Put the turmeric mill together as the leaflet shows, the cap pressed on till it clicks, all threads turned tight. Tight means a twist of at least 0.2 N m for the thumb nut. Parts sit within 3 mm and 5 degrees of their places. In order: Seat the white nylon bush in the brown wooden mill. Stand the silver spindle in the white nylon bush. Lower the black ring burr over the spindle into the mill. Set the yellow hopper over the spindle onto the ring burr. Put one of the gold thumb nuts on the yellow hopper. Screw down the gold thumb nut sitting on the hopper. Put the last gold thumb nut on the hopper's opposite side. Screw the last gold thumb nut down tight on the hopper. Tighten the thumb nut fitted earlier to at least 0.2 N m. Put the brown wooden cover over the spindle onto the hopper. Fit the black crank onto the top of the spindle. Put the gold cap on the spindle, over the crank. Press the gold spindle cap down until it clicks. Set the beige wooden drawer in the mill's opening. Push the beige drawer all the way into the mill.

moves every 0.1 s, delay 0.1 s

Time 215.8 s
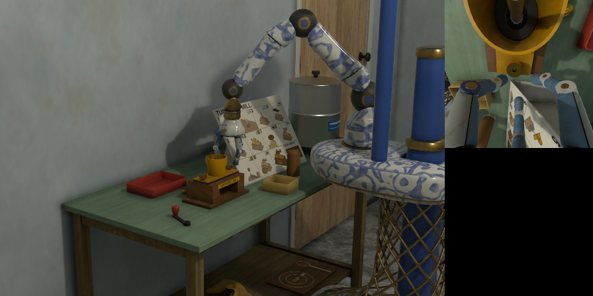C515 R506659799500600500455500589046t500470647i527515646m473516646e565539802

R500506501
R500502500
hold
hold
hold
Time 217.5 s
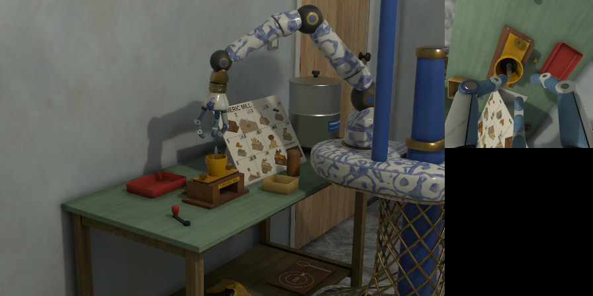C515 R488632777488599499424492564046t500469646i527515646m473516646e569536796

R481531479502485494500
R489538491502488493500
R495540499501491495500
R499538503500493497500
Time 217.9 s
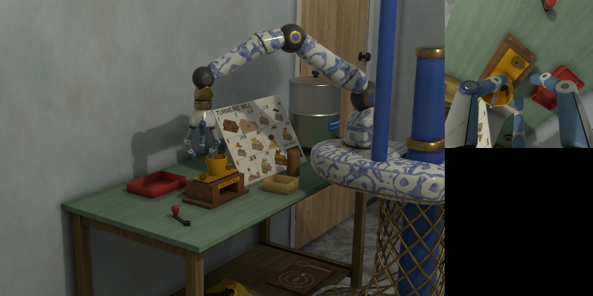C515 R481646769498600500412499547046t500469646i527515646m473516646e555551792

R500527503
R500516501
R501507500
hold
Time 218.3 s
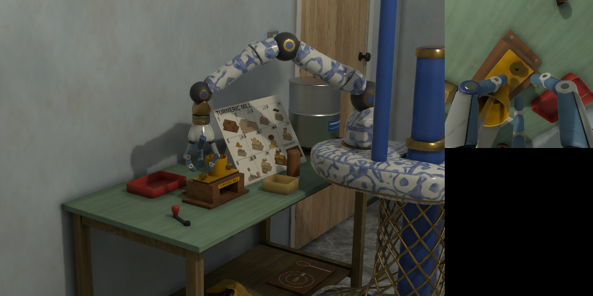C515 R481656770500600500410500543046t500469646i527515646m473516646e550558792

hold
hold
hold
R498504501
R496508501
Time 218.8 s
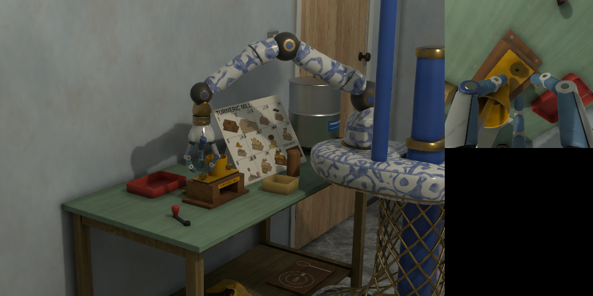C515 R481657770500600500410500543046t500469646i527515646m473516646e550558792

R497510501
R499508501
hold
R500501500
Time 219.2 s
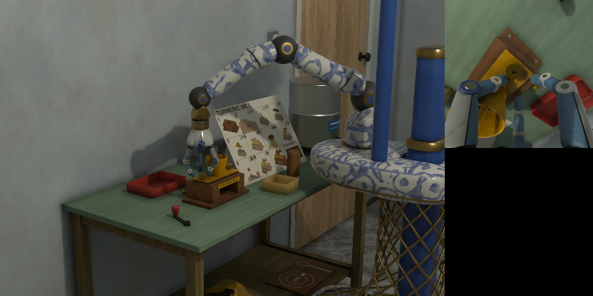C515 R480660771500600500410500543046t500469646i527515646m473516646e549561792

hold
R500500500
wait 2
R498500499
R496500497
R494500495
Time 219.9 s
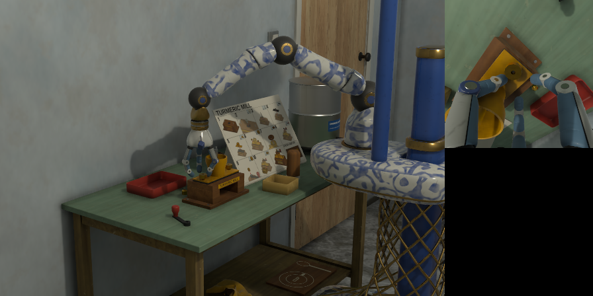C515 R479661770500600500410500543046t500469646i527515646m473516646e548561792

R494499494
R493499492
R492500490
R492499488t500504499
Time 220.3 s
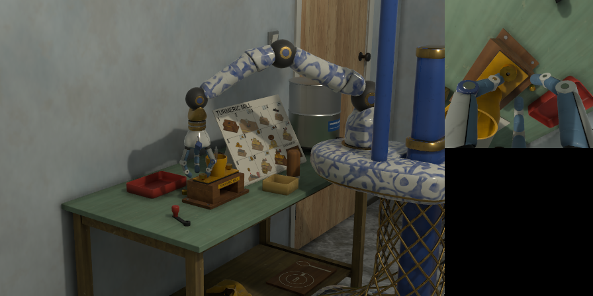C515 R477661769501600500409500542049t500465647i527515646m473516646e547564790

R491499487t500507499
R492500487t500509498
Rt500511498
R493500487499503502500t500513497
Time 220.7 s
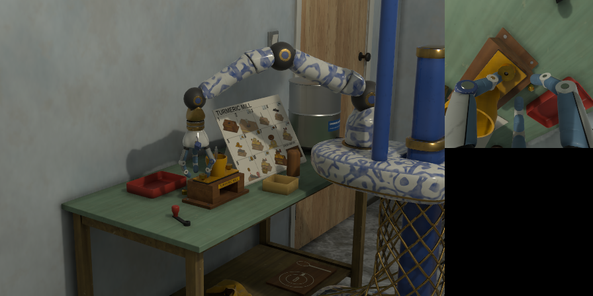C515 R476661769501600501408501540051t500462648i527515646m473516646e546566790

Rt500514497
R494500486t500516496
R495500485t500517496
R496500483t500517496
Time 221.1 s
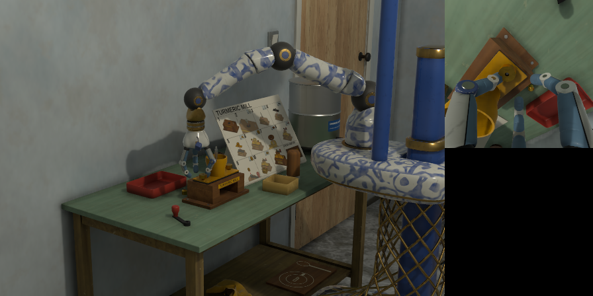C515 R477661769501600502408501539050t500464648i527515646m473516646e546566789

R496499482t500517496
R496499482
R497499482t500515495
R498499481
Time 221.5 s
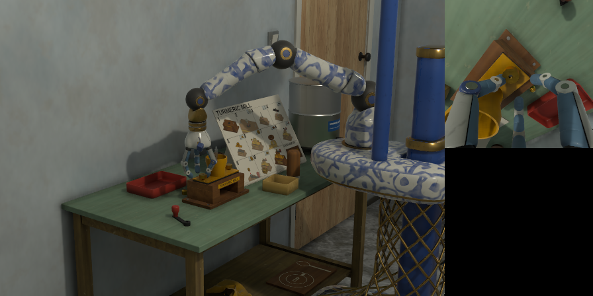C515 R478661768501600502408500539046t500470647i527515646m473516646e547565789

R498499481
R499498481
R500496481t500508497
R499494482t500507497e501497499
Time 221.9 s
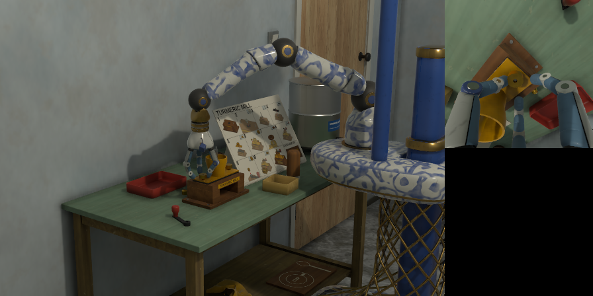C515 R480661766501600502408500540043t500473646i527515646m473516646e548563788

R497491494t500506498
R496489503t500499500
R497490504t500493502
R498494506t500491503
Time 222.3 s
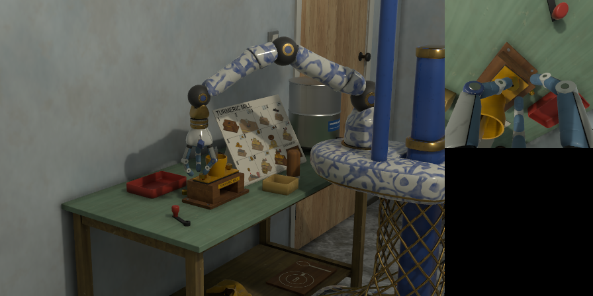C515 R479657762500600500409499542040t500478644i527515646m473516646e549561788

R500497513t500493502
R503500518
R503505515
R502509510
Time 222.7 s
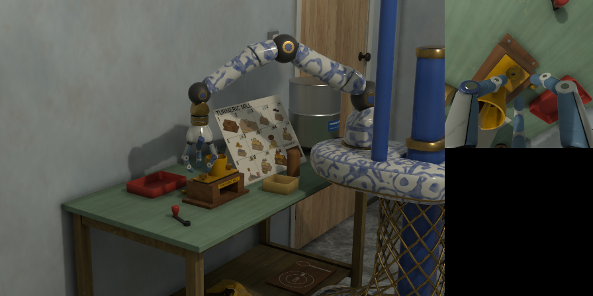C515 R479656769499600500410499543046t500470646i527515646m473516646e549560791

R500510505
R500509502
R500506500
R500502500
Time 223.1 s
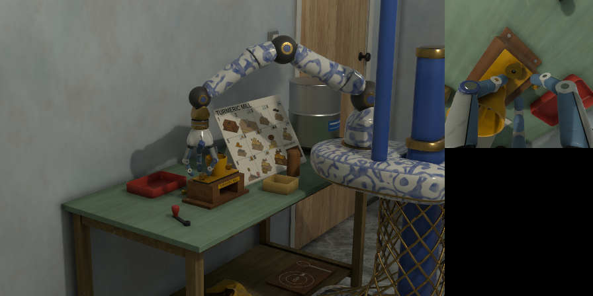C515 R479660771500600500410500543046t500470646i527515646m473516646e549561792

hold
hold
hold
R500491500
R500480500
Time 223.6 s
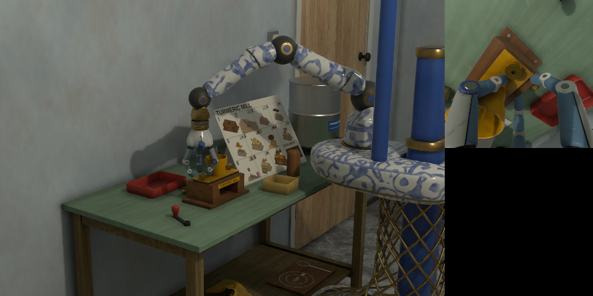C515 R479660771500600500410500543046t500470646i527515646m473516646e548561792

R499468501
R496460504t500502500i498499500m502499500
R489459514499500502500t500504499i495498498m505497498
R481465524499501505500t500515495i481489492m520488492
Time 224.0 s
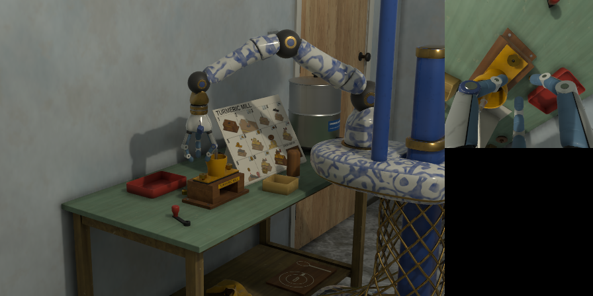C515 R478645772499600500409499542044t500471646i526515646m474515646e551556793

R476473533499501507500t500501500i498499500m502498500
R474480540500500509500t500512496i486492494m514492494
R476487545500500511500t500493503i508505504m491505504
R478491548500501512500
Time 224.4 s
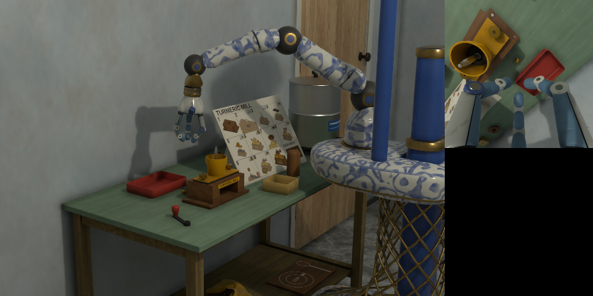C515 R467635787487599499410489543018t500481643i514508642m487508642e553554799

R482495550501501512500
R485498551502501511500
R490501552502501510500
R494504552503501508500m499501500
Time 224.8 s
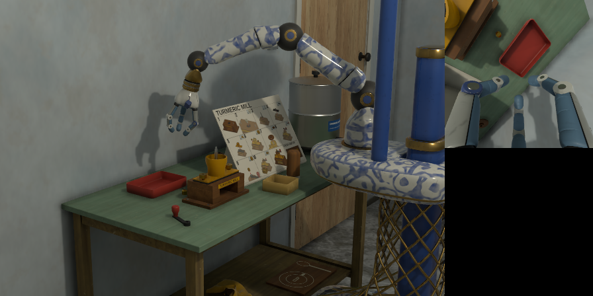C515 R459633809471596501414474544039t500472647i523514646m476513646e555552809

R498506553503501505500
R501507552503502502500
R505508552503502501500
R509510552503501500500
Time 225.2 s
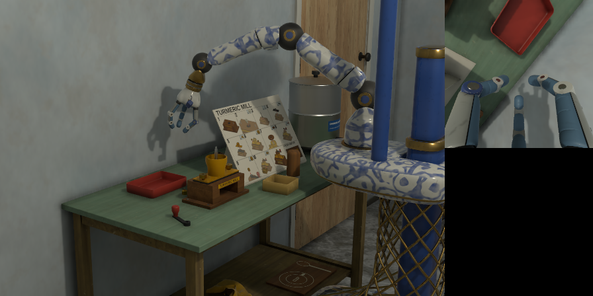C515 R458636833465594505417467545040t500472647i524514646m476514646e557552819

R512510550503501499500
R515511549503502499500
R518512548503502498500
R520512548502501496500
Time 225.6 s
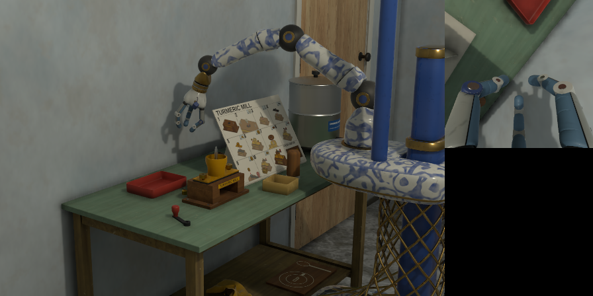C515 R464641855466594510418466545040t500472647i524514646m476514646e559554828

R522513546501501493500
R523514545500502491500
R525515544499502490500
R527517543498501490500
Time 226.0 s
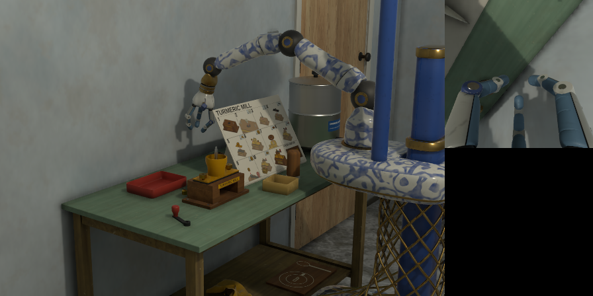C515 R474647875477597511415475546040t500472647i524514646m476514646e560560837

R527518541497501491500
R528520539496501491500
R528524537497500492500
R526528533497500493500
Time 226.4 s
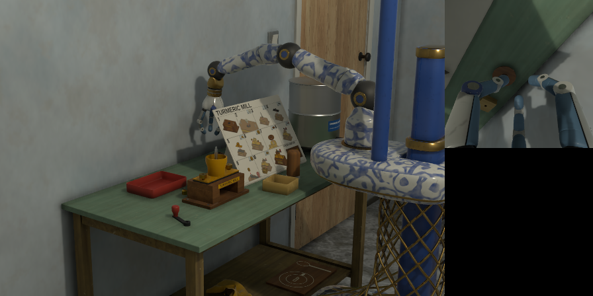C515 R487655893491599505413489548040t500472647i524514646m476514646e560572847

R520531524
R513532516499501498500
R506524507
R502516502
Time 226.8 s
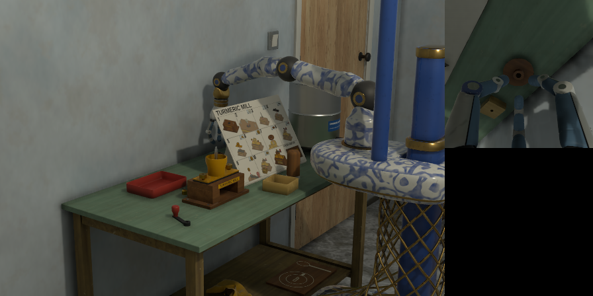C515 R495669903496600502413496549040t500472647i524514646m476514646e561586853

R500507501
R500502500
hold
hold
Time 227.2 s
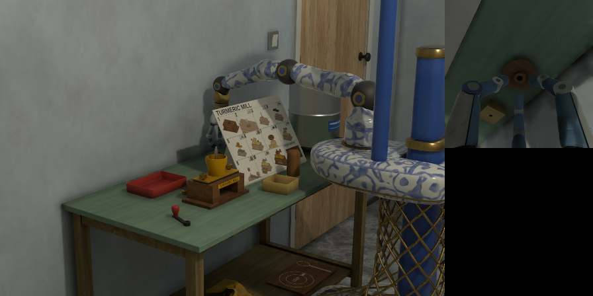C515 R495672903496600503413495549040t500472647i524514646m476514646e560588854

hold
R499504500
R498510501
R498516501500500499500
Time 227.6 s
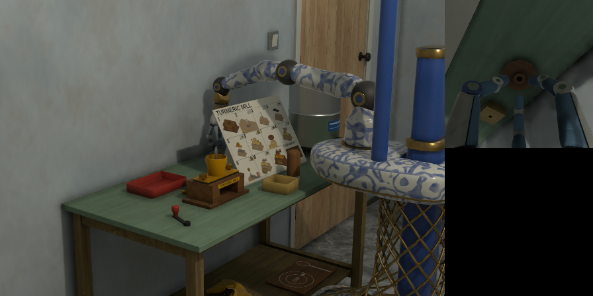C515 R495673903496600503413495549040t500472647i524514646m476514646e560589854

R498518501
R499515501
R500509500
R500504500
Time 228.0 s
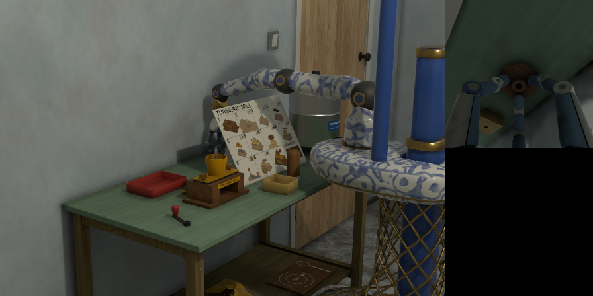C515 R495680903497600503413496549040t500472647i524514646m476514646e559597853

hold
R499501500
Rt500502500i498499500m502499500
Rt500504500i496498500m504498500
Rm504498500
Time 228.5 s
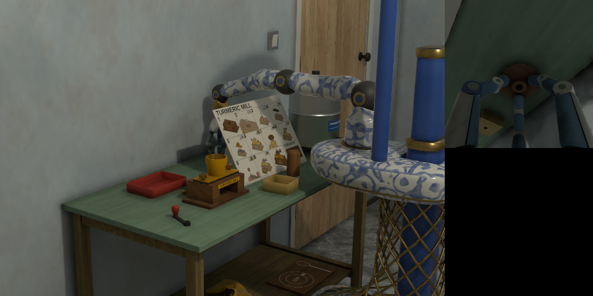C515 R495680903497600503413496549038t500473646i523513646m477514646e559598853

Rt500504500i496498500m504498500
Rt500504500i496498500m504497500
Rt500504500i496498500m504497500
Rt500504500i496497500m504497500
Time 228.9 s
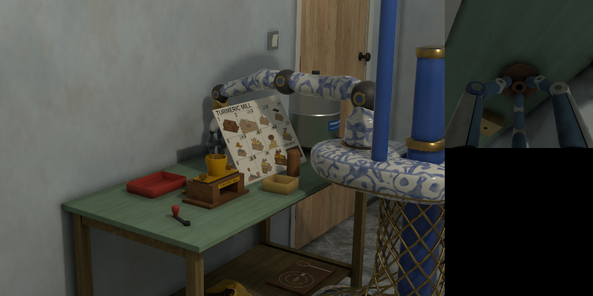C515 R495680903497600503413496549027t500478646i518511646m481511647e559598853

Rt500504500i496497500m504498500
Rt500504500i501500500m505498500
Rt500501500i498499499m502499499
Rt500506497i490494495m509495495
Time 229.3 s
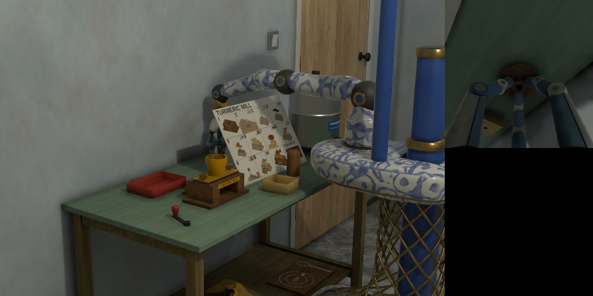C515 R495680903497600503413496549022t500481647i517510647m484509647e559598853

Rt500511494i482490490m516490490
Rt500515492i478488487m520488487
Rt500512494i482490490m517491490
Rt500511495
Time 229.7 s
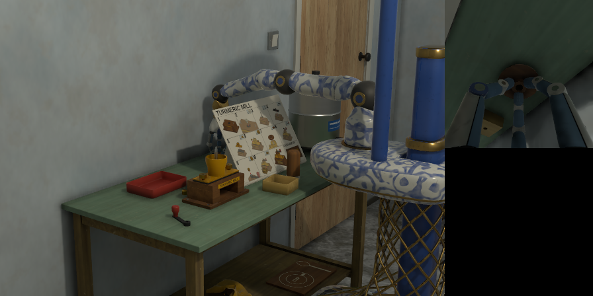C515 R495680903497600503413496549019t500482645i515509646m485508646e559598853

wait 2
R500491500
R499480498
R497466493501500502500
R494457487502500503500
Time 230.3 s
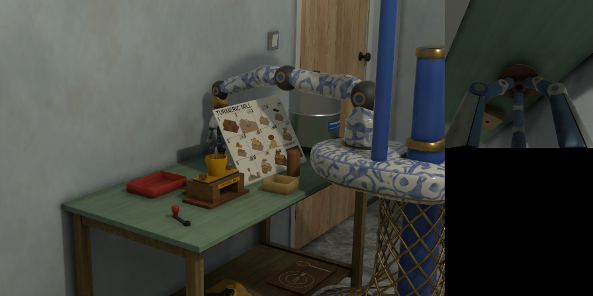C515 R494674903497600503413496549019t500482646i515509646m485508646e559594853

R491453480503500504500e510448491
R488454474504500506500
R487456470505500508500
R487458468505500509500
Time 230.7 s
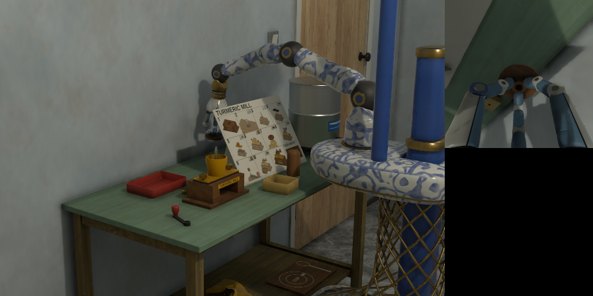C515 R489654893488599509414485548019t500482646i515509646m485508646e563571849

R488460467504500509500
R488460465503500508500
R489461464502500508500t500512494i482490490m518491490
R490462464501499507500
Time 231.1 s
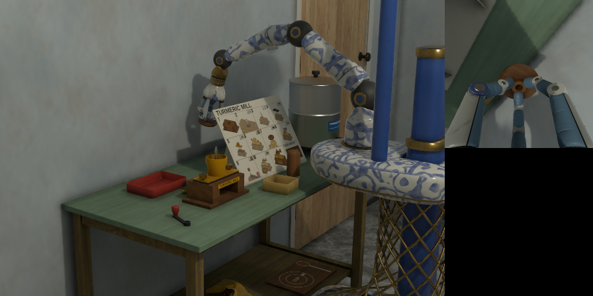C515 R483637878475596516417471547019t500482646i515509646m485508646e568552839

R491463463499499505500
R491464461
R493466460498500501500
R495467459497500501500
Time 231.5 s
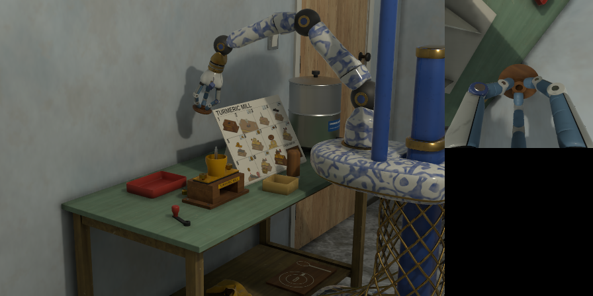C515 R479621862469594515418466546019t500482645i515509646m485508646e573541829

R499468457497499501500
R501471455497499500500
R504477453496499499500t500513494i481490489m519491489
R506482451496500497500t500514493i480489488m520491488
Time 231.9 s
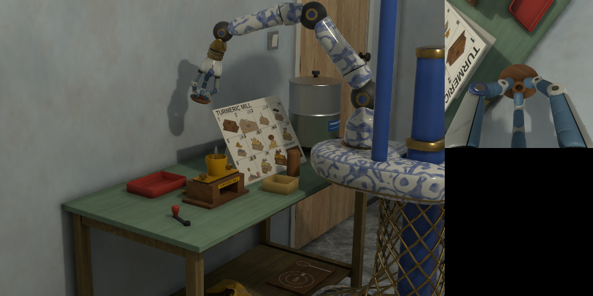C515 R479607842468594511418467547019t500482645i515509646m485508646e577534820

R510489450496500495500
R512496449496499493500
R513506450496500491500
R513513451496500490500
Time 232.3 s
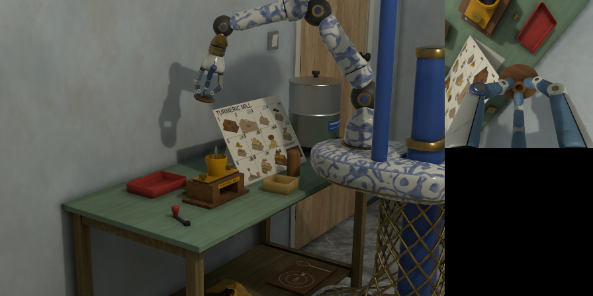C515 R484604820476597506416476548019t500482645i515509646m485508646e579531813

R513520453497500490500
R512525456498500490500
R511531460499500491500
R510536464499500493500
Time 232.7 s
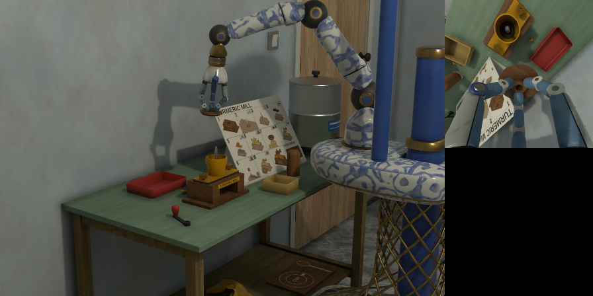C515 R489614799490600502413491549019t500482645i515509646m485508646e575532807

R508537472500500495500
R505534481500500497500
R502525490
R501515497
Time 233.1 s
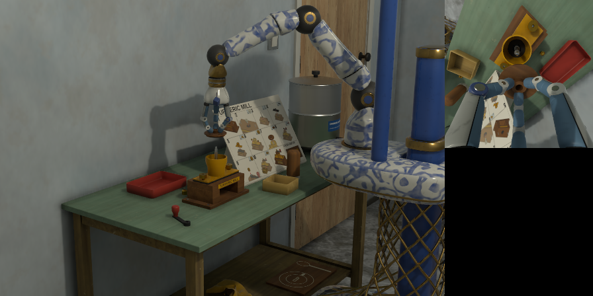C515 R492629789497600502413496549019t500482645i515509646m485508646e569537803

R501506500
hold
R500500501
hold
hold
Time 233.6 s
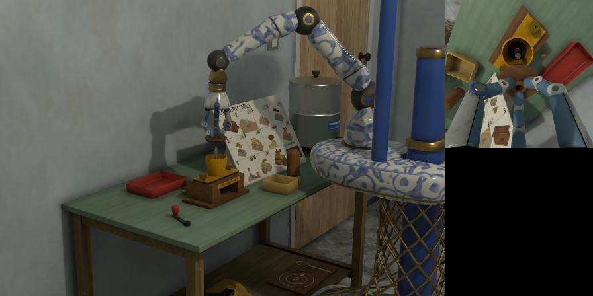C515 R493632788497600502413496549019t500482645i515509646m485508646e568537803

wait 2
R501500494
R501501487499500502500
R502502481499500503500
R502503479499500503500
